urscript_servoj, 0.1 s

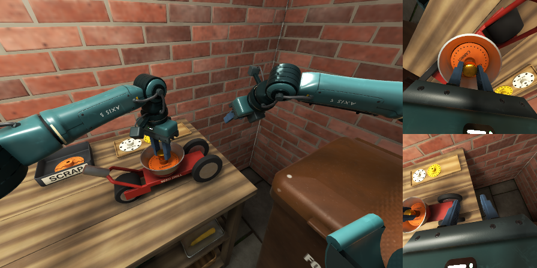R joints 118 72 -110 119 -109 61 48, 516 -298 221, 68 7 -73, 11 -99 0, 48. L joints 91 -1 -83 62 -92 96 -167, 516 -50 140, 0 0 -100, 76 65 0, 30. Torso joints 333. Base. Camera 112 -31 479, 77 -29 -57, -35 -94 0
servoj([2.0670, 1.2504, -1.9137, 2.0840, -1.9039, 1.0574, 0.8371]) # right
rq_move(145) # right
servoj([1.5876, -0.0100, -1.4533, 1.0818, -1.6128, 1.6787, -2.9207]) # left
rq_move(184) # left
set_torso([0.333])
set_base([0.000, 0.000, 0.0000])

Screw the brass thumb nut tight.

servoj([1.5912, -0.0111, -1.4597, 1.0875, -1.6203, 1.6806, -2.9347]) # left
rq_move(254) # left
